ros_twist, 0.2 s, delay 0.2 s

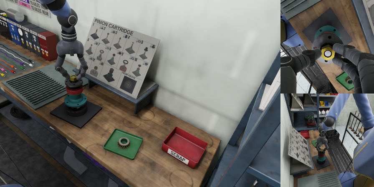R 547 131 231, -1 0 -100, 100 6 -1, 24, tips 0 -24 176, 15 21 178, -15 23 178. Base. Camera 528 -716 744, 33 74 -59, 94 -33 11

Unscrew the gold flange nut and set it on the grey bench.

twist: {linear: {x: -0.001, y: 0.002, z: -0.002}, angular: {x: 0.01, y: 0.01, z: -1.69}}
gripper: {position: 0.039}
thumb: {thumb_x: 0.000, thumb_y: -0.023, thumb_z: 0.003}
index: {index_x: 0.000, index_y: 0.027, index_z: 0.002}
middle: {middle_x: 0.000, middle_y: 0.020, middle_z: 0.002}
cmd_vel: {linear: {x: 0.000, y: 0.000}, angular: {z: 0.00}}
